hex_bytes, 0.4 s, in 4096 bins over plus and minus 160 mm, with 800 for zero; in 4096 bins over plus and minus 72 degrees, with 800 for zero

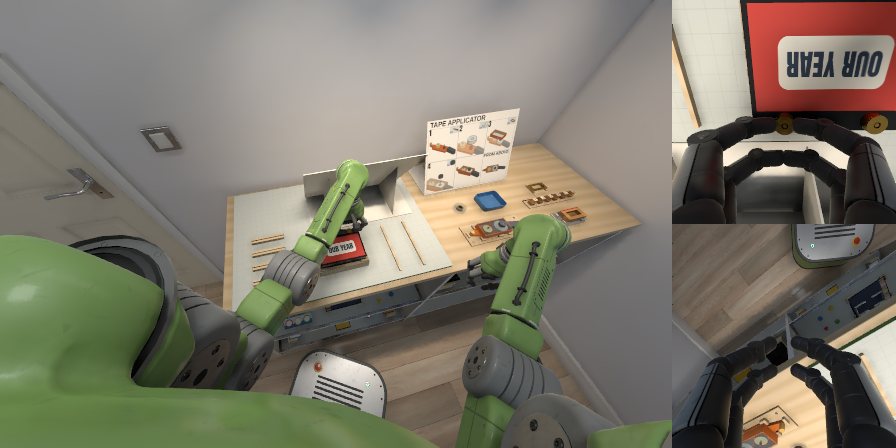R 435 653 257, 0 100 0, -94 0 34, 15, tips 19 -15 146, 18 16 147, -18 15 147, -18 -16 146. L 43 671 459, 0 100 -1, -98 0 -20, 14, tips 19 15 130, 18 -15 130, -18 -6 127, -18 6 127. Base. Head 16 54. Camera 745, 0 81 58, 100 0 0

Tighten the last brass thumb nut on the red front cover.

800800800800800800E2680080080080080080080080080080080080084E74C8047FD803D80FFD800800800800800800800800800800800800800800800800800
